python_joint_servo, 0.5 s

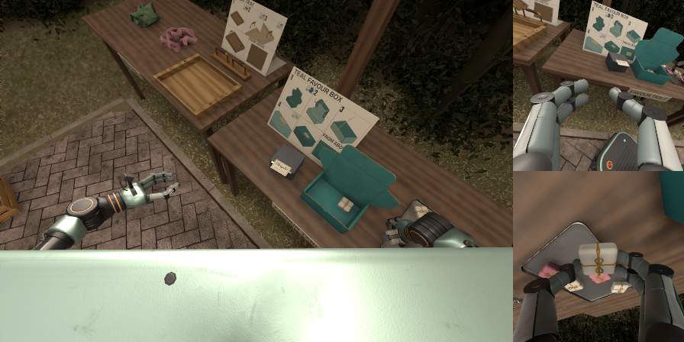R joints -45 59 111 25 -59 21, 246 -507 83, 11 -28 -95, 98 20 5, 45, tips 0 -31 145, 12 31 147, -12 31 147. L joints -30 49 100 129 -40 3, 407 286 206, 57 -73 -36, -71 -67 24, 30, tips 0 24 146, 12 -23 147, -12 -23 147. Torso joints 862. Base. Camera 115 -1 825, 47 0 -88, -1 -100 0
right.servo_j([-0.790, 1.030, 1.931, 0.440, -1.031, 0.361])
right.gripper.move(0.045)
right.move_thumb(0.000, -0.031, 0.145)
right.move_index(0.012, 0.031, 0.147)
right.move_middle(-0.012, 0.031, 0.147)
left.servo_j([-0.527, 0.854, 1.752, 2.255, -0.701, 0.060])
left.gripper.move(0.030)
left.move_thumb(0.000, 0.024, 0.146)
left.move_index(0.012, -0.023, 0.147)
left.move_middle(-0.012, -0.023, 0.147)
torso.move(0.862)
base.move(0.000, 0.000, 0.000)

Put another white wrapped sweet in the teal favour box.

right.servo_j([-0.551, 0.671, 2.086, 0.304, -1.278, -0.117])
right.gripper.move(0.031)
right.move_thumb(0.000, -0.021, 0.143)
right.move_index(0.012, 0.023, 0.146)
right.move_middle(-0.012, 0.022, 0.145)
left.servo_j([-0.526, 0.853, 1.751, 2.254, -0.702, 0.060])
